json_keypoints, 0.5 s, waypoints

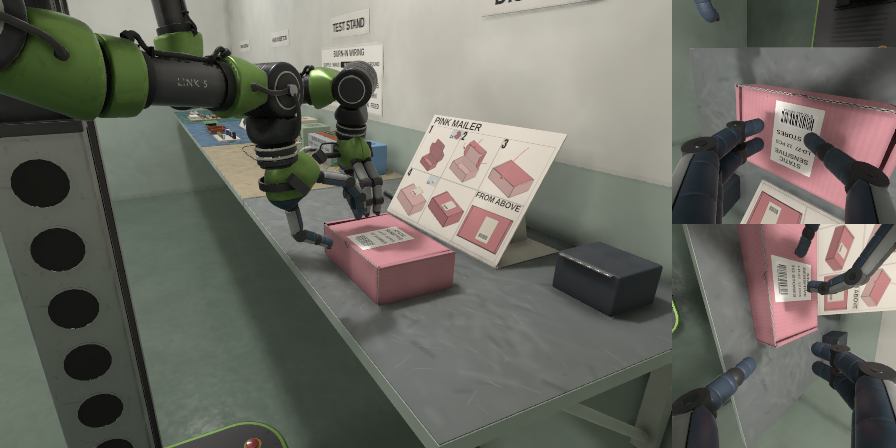R 281 -172 161, 70 0 -71, 71 -1 70, 59, tips 0 -39 145, 12 38 146, -12 38 146. L 382 -64 135, 0 -44 -90, 1 90 -44, 42, tips 0 30 145, 12 -30 146, -12 -29 147. Base. Camera 4 -766 403, 39 85 -35, 91 -42 -2
{"right": {"points": [196.3, -172.0, 246.7, 252.4, -171.8, 133.5, 308.8, -172.5, 189.3], "thumb": [0.0, -38.8, 145.4], "index": [11.5, 37.5, 146.3], "middle": [-11.5, 37.8, 146.4]}, "left": {"points": [381.7, -11.6, 243.2, 382.1, -35.8, 121.6, 381.4, -92.0, 148.7], "thumb": [0.0, 30.2, 145.2], "index": [11.5, -29.6, 146.5], "middle": [-11.5, -29.0, 146.9]}, "base": [0.0, 0.0, 0.000]}

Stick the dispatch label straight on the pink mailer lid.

{"right": {"points": [195.9, -171.1, 247.0, 251.9, -171.1, 133.6, 308.6, -171.7, 189.6], "index": [11.5, 37.9, 146.3], "middle": [-11.5, 38.1, 146.2]}, "left": {"points": [365.3, 92.9, 290.0, 365.8, 57.4, 171.0, 365.1, 2.5, 204.8], "thumb": [0.0, 31.6, 145.1], "index": [11.5, -30.6, 146.7], "middle": [-11.5, -30.2, 147.0]}, "base": [0.0, 0.1, 0.000]}
